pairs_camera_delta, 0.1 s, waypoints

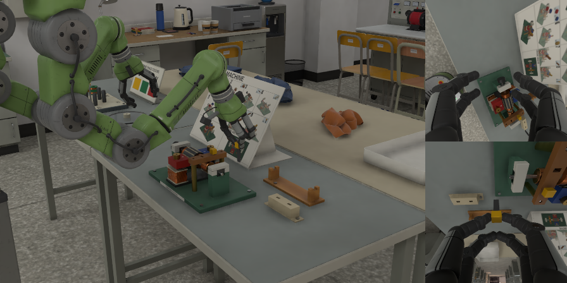R 86 -6 1463, 37 76 53, -53 -29 79, 13, tips 19 -13 146, 18 16 146, -18 6 143, -18 -5 144. L -230 -148 1693, 34 76 55, 89 -44 7, 60, tips 19 38 147, 18 -38 146, -18 -38 146, -18 38 146. Base. Camera 1488, -2 -94 -34

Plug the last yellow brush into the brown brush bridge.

R: position x=-44 y=-19 z=+23 rotation rx=-1.2 ry=+0.1 rz=+0.9 grip=-13 thumb thumb_x=+0 thumb_y=+12 thumb_z=-5 index index_x=+0 index_y=-17 index_z=-7 middle middle_x=+0 middle_y=-8 middle_z=-4 ring ring_x=+0 ring_y=+8 ring_z=-4 | L: position x=+0 y=+0 z=+0 rotation rx=+0.0 ry=+0.0 rz=-0.1 grip=+1 thumb thumb_x=+0 thumb_y=-1 thumb_z=+0 index index_x=+0 index_y=+0 index_z=+0 middle middle_x=+0 middle_y=+0 middle_z=+0 ring ring_x=+0 ring_y=+0 ring_z=+0 | base forward=+0 left=+0 turn_left=+0.0
